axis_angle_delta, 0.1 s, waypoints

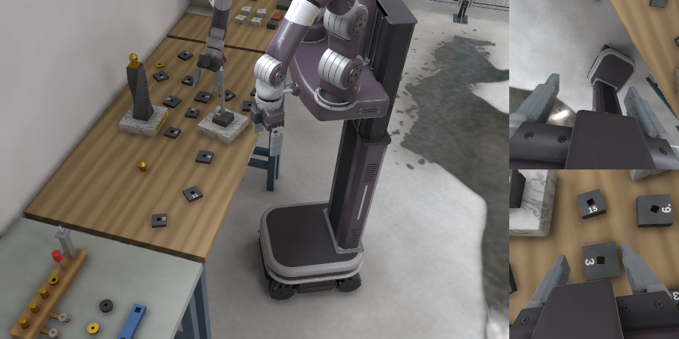R 439 -288 53, 31 60 -74, 89 -46 0, 76. L 302 357 323, 1 0 -100, 29 -96 0, 94. Base. Camera 496 1361 1224, -11 -70 -71, -99 14 2

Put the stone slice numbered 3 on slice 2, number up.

right position: 0.6 -0.4 -1.2; rotation: -0.83 -0.16 -0.53 0.5
left position: 0.1 0.0 0.0; rotation: 0.28 -0.20 -0.94 0.4
base: 0.0 0.0 0.0
